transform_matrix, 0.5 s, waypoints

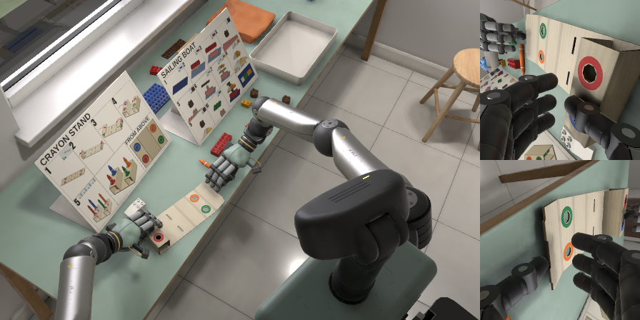R 618 -231 40, 1 82 -57, 0 57 82, 24, tips 0 -21 144, 23 20 147, 0 20 147, -23 20 147. L 629 25 72, 9 -83 -55, -4 55 -84, 7, tips 0 14 145, 23 -11 147, 0 -11 147, -23 -11 147. Base. Camera -32 379 1336, 41 -45 -79, -71 -71 3
right matrix: -1.000 0.002 0.007 0.618 0.007 0.571 0.821 -0.231 -0.002 0.821 -0.571 0.040; gripper: 0.024; thumb: 0.000 -0.021 0.144; index: 0.023 0.020 0.147; middle: 0.000 0.020 0.147; ring: -0.023 0.020 0.147
left matrix: -0.995 -0.039 0.089 0.629 -0.095 0.547 -0.832 0.025 -0.016 -0.836 -0.548 0.072; gripper: 0.007; thumb: 0.000 0.014 0.145; index: 0.023 -0.011 0.147; middle: 0.000 -0.011 0.147; ring: -0.023 -0.011 0.147
base: 0.000 0.000 0.000

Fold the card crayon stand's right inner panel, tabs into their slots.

right matrix: -1.000 0.004 0.007 0.618 0.008 0.573 0.820 -0.229 -0.001 0.820 -0.573 0.032; index: 0.023 0.020 0.146
left matrix: -0.995 -0.048 0.084 0.627 -0.097 0.543 -0.834 0.025 -0.006 -0.838 -0.545 0.061; gripper: 0.022; thumb: 0.000 0.029 0.149; index: 0.023 -0.012 0.147; middle: 0.000 -0.012 0.147; ring: -0.023 -0.012 0.147
